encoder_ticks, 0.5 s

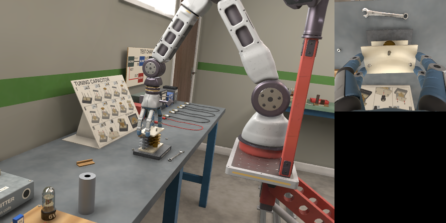R joints 1 27 124 -1 30 -90, 689 -11 100, -1 -1 -100, 1 100 -1, 115, tips 19 -66 148, 18 64 147, -18 64 147, -18 -66 147. Torso joints 482. Base. Camera 281 1070 442, 29 -93 -22, -94 -32 9
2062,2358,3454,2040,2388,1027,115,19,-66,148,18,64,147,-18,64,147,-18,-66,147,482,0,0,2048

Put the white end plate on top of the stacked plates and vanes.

2063,2364,3455,2043,2381,1023,119,19,-69,147,18,66,147,-18,67,147,-18,-68,148,482,0,0,2048
